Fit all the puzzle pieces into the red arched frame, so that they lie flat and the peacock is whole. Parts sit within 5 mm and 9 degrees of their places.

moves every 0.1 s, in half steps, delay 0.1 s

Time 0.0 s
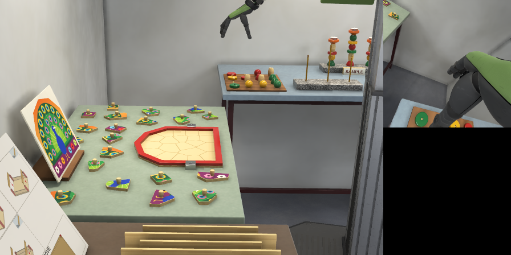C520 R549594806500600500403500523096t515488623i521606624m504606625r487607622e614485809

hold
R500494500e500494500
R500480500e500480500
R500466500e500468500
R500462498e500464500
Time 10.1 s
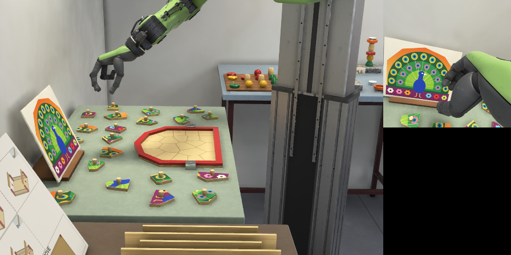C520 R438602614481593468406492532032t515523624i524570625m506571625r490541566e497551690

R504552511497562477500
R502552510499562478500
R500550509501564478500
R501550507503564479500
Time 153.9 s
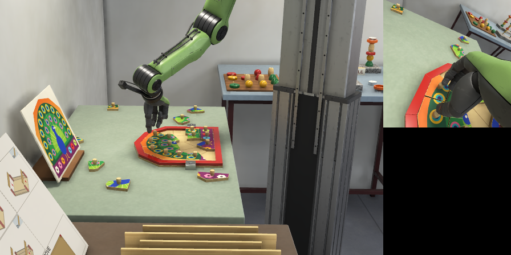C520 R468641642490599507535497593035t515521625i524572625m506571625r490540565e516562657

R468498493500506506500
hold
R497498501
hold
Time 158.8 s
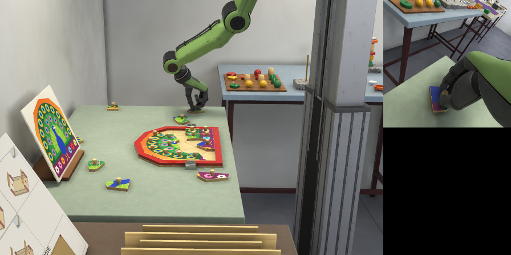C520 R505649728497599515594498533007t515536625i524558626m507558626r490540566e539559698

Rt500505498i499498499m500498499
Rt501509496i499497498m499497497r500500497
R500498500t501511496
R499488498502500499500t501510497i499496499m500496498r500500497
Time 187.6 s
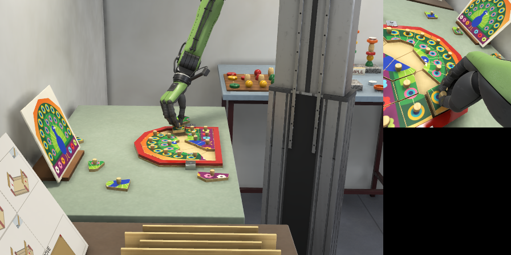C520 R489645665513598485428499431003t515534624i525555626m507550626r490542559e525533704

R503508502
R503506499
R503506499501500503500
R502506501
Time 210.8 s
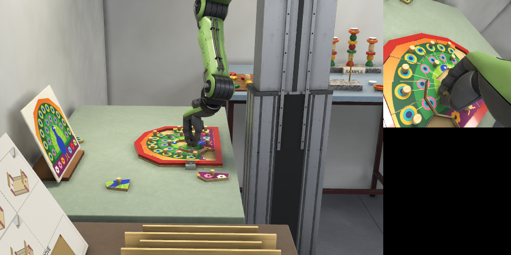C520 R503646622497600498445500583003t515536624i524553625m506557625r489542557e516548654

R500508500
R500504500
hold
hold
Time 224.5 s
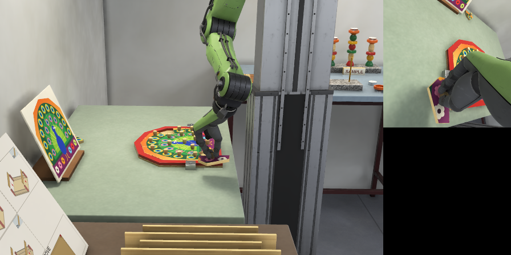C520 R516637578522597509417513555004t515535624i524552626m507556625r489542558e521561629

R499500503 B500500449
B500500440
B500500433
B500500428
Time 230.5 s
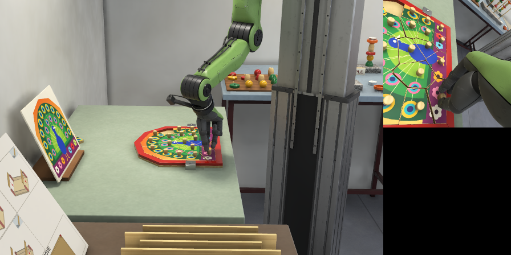C520 R515644612507599489541508591017t515529625i524559628m507563625r490542558e543567647

R445480519495484506500r500499505
R417484528492476512500i500501499
R395486533490468517500
R379484537492462518500r500500501
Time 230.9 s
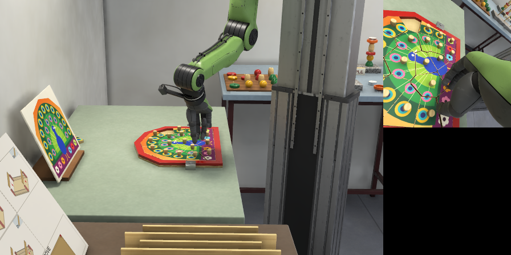C520 R504639616503599485529513595035t515522625i523572626m507572625r490541565e538567652

R374482539493458519500
R374482539495458520500
R374482539498458519500
R374482539503456517500
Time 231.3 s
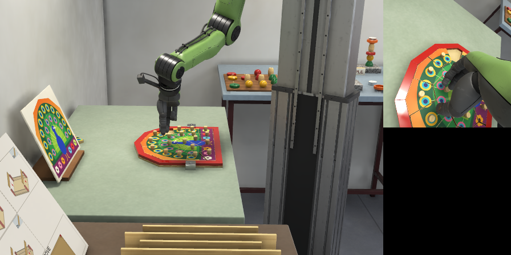C520 R477636623495598480497520598035t515522625i524572625m507572625r490541565e525563662

R373480541506458516500
R374480539506460516500
R372480538509462515500
R374482539510464511500
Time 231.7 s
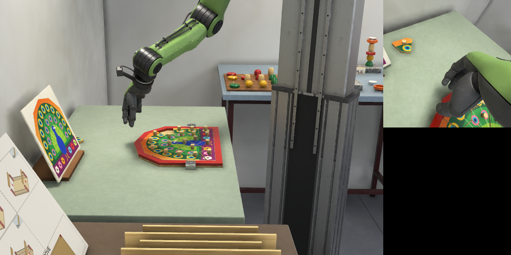C520 R450632631490598480465515592035t515522625i524572625m507572625r490541565e512557668

R374480539510468511500
R377480538510472511500
R384480537508478510500
R402484532505484509500
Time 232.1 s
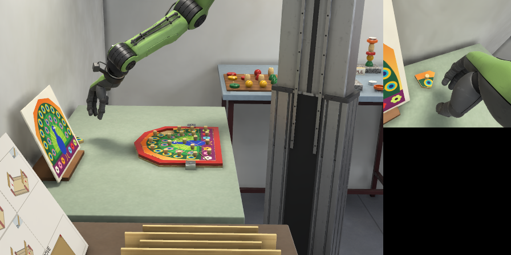C520 R423629639487598485442505581035t515522625i524572625m507572625r490541565e499551667

R425486525504488506500
R456490515503492503500
R478494510
R493496506499500502500
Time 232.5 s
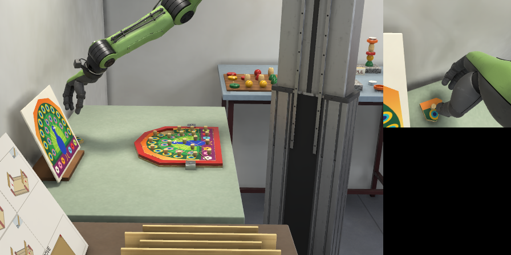C520 R406626644484598487434500575035t515522625i524572625m507572625r490541565e490547662

R501498503
hold
hold
hold
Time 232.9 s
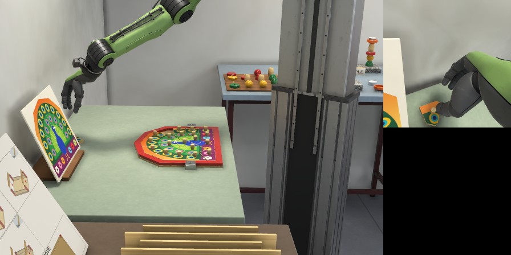C520 R405626645483598486434499575035t515522625i524572625m507572625r490541565e490547662

hold
hold
R502500501
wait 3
R500504500
R500516500e500518500
R501534498e500534500
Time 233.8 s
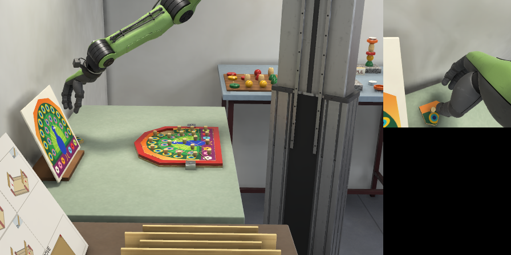C520 R405626645483598486434499575035t515522625i524572625m507572625r490541565e490547662

R500548500e501544498
R498552499e500546496
R501548498e499544497
R501538498e502542505
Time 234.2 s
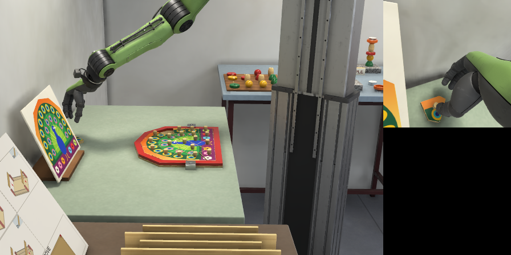C520 R405636645484598486434500575035t515522625i524572625m507572625r490541565e490555661

R500520500e501530507
hold
hold
hold
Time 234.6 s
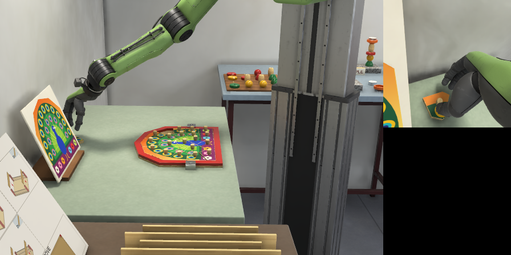C520 R405641645483598486434499575035t515522625i524572625m507572625r490541565e490562662

hold
R503514499498500499500t500505500i500496500m500496500
R502528501497500497500t500506500i500495500m500495500
R500532500497498497500t500506500i500495500m500495500
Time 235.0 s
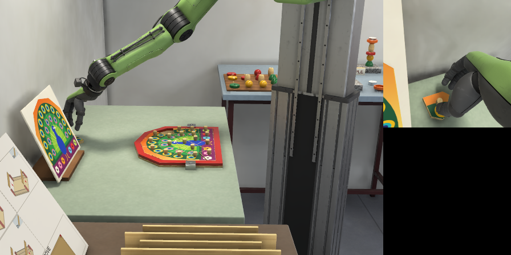C520 R405642645483598486434500575034t515523625i524571625m507571625r490541565e490562661

R498528499496498498500t500506500i500495500m500495500
R500524500496500498500t500505500i500495500m500495500
R500518500t500505500i500495500m500495500
R500510500498500499500t500505500i500495500m500495500
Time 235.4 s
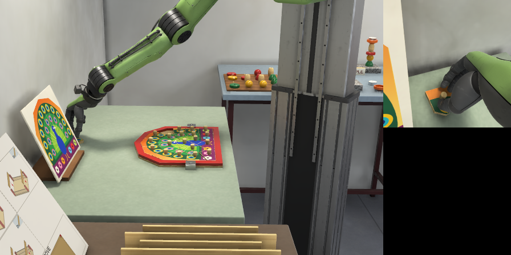C520 R405648645486598483434503575019t515530625i524564625m507565625r490541565e489562656

Rt500505500i500495500m500495500
R500500500t500506500i500495500m500495500
Rt500506500i500494500m500494500
Rt500501500i500499500m500494500
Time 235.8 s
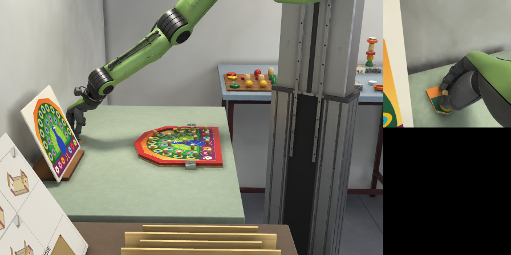C520 R405650645486597482433504575008t515536625i524559626m507558626r490541565e488562654

Rt500505498i499498499m500498499
Rt500509496i499496498m499497497r500500498
R500498500t500509497i499497499m499499498r500500497
R502488501502500501500t500507498
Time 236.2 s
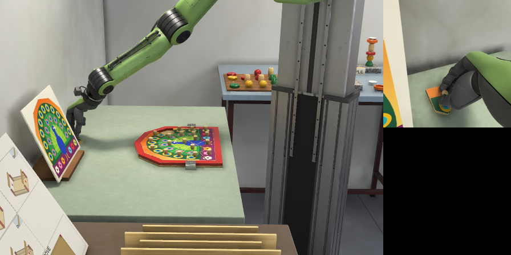C520 R405650645486597482433504575006t515536625i524557626m507557626r490541565e488562654

R500474500505500503500m500498499r500500497
R502460501505500504500i499496499
R504450500506502507500
R517456501506504505500m500497499r500501498
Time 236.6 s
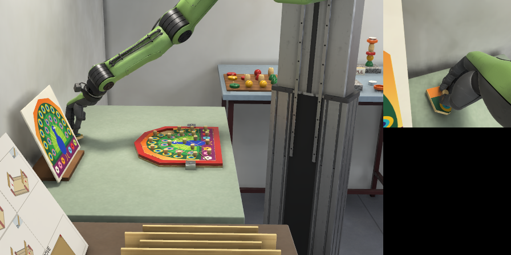C520 R405644645484598485434501575005t515537624i524558626m506557625r490541561e490562659

R533466504505506503500t501507498
R563482512504510500500t501508498i499495498r500501498
R590494520503516499500r500501498
R614500524501522498500
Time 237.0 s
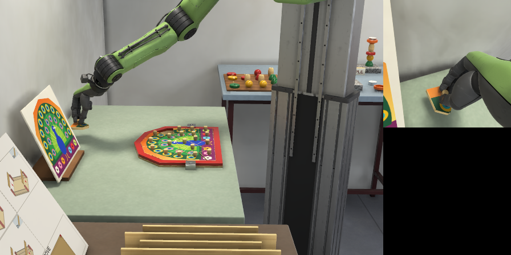C520 R412637647481598490437496578005t515537624i524558626m506557625r489542559e494561671

R629502527502528496500
R634504529502532496500
R635504527499536497500
R635504527499540497500
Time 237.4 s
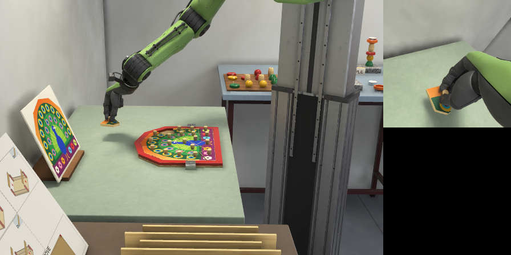C520 R438636653481598494453496588005t515538625i524558626m506557625r489542558e505561684

R635504527499542497500
R627506526499542497500
R617506523501540498500
R589510517501532498500
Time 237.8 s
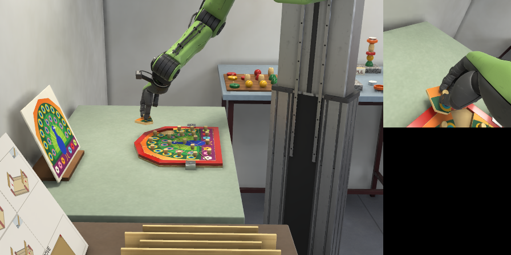C520 R466636659481598499481497598005t515538625i524558626m506557625r489542558e519562691

R563516512501524498500
R535526505499514497500
R515532500497506497500
R503528499497502497500
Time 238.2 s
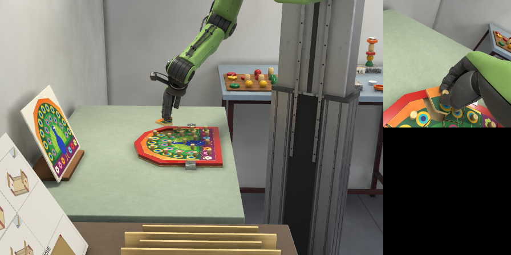C520 R481639663482598503500497600005t515538625i524558626m506557625r489542558e527564692

R501522498499502497500
hold
hold
R500500500
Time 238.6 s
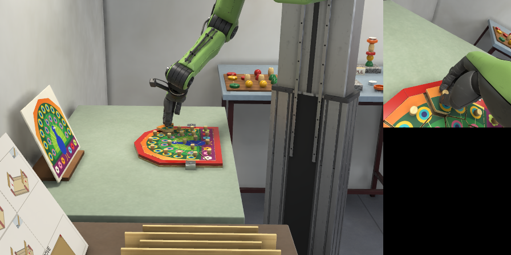C520 R481644662483599502501498600005t515538625i524558626m506557625r489542558e528566689

hold
hold
R500502500495498502500
R500504500491494505500
R500504500
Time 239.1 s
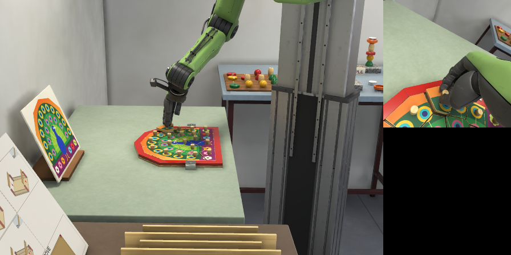C520 R481644662482598499500501600005t515538625i524558626m506557625r489542558e528566690

R500506500
R498508499
R498508499500500500500
R500508500
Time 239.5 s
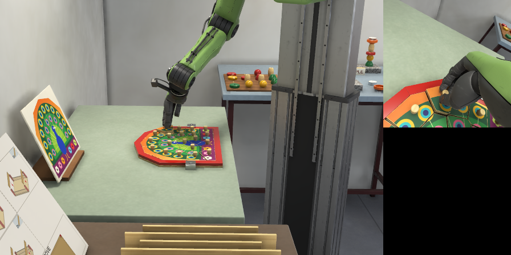C520 R481646662482598497498503600005t515538625i524558626m506557625r489542558e528565691

R502508501498500499500
R502510501
R500510500
R500508500
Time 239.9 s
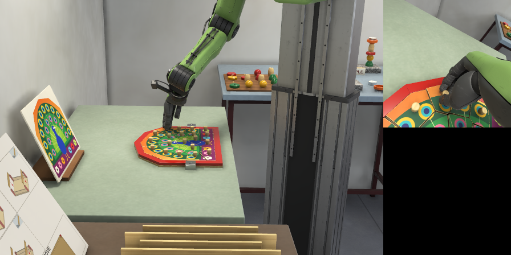C520 R481647662482598496498504600005t515537625i523556625m506556625r489542558e529566690

R499506502
hold
hold
Rt501506498i500497499
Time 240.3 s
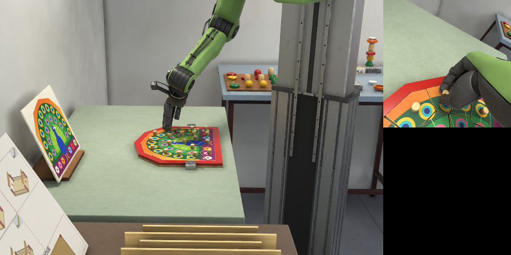C520 R481648662482598496499504600005t515537625i523557625m506557625r489542558e529566690

R500502500t500502500i500499500m500499500
Rt500499500i500501500m500501500
R500498500t500498500i499502500m500502500
R500490500t500497500i500504500m500504500
R501482498502500501500t500496500i500504500m500505500
R503472497501498503500t500488500i500511500m500512500r500499504
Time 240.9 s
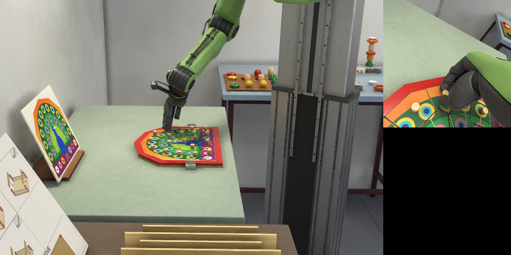C520 R481648662482598496499504600009t515535625i523559626m506559625r489542558e529566690

R507464494t500488499i500511500m500511500r500499505
R520462485497496501500r500498506
R537464473492494498500r500499504
R559462459485494495500m500501500r500499503
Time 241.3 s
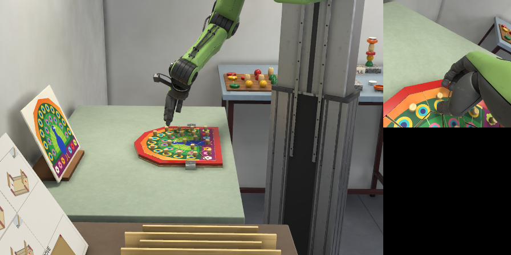C520 R483641661481598496497504600033t515523624i524571626m506571625r490541563e529564693

R574456449478494494500
R585452440473496492500
R590452434469500490500
R590452434469506490500
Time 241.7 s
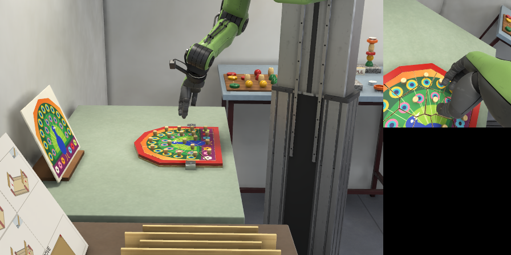C520 R498631650486597480493519598035t514522624i524572626m506571625r490540565e539562697

R586454438470510488500
R573462448474510490500
R557472458480510491500
R537482473487506494500
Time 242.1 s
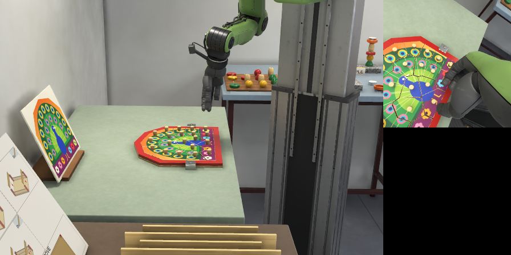C520 R515621636490591460501540592035t514522624i524572626m506571625r490540566e555562695

R519492487493504497500
R507498494
R503500497
hold
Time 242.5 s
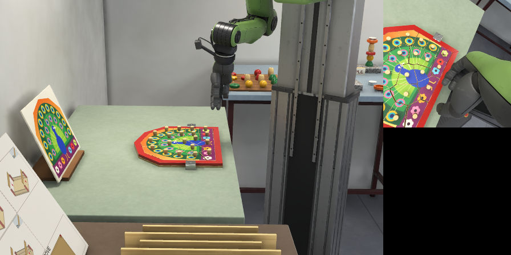C520 R521618633492589455506545589035t514522624i524572626m506571625r490540566e561562693

hold
R500500500
hold
hold
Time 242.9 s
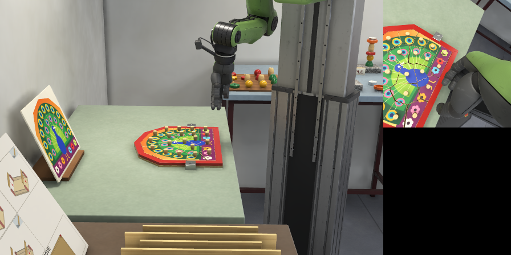C520 R521618632492589455506546589035t514522624i524572626m506571625r490540566e561562693

hold
hold
hold
hold
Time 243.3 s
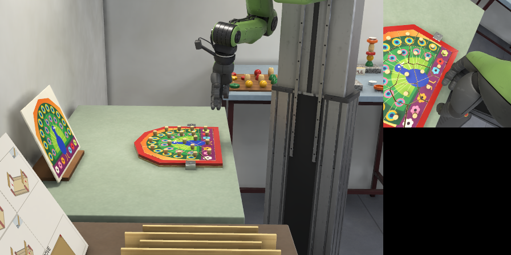C520 R521618632492589455506545589035t514522624i524572626m506571625r490540566e561562693

done
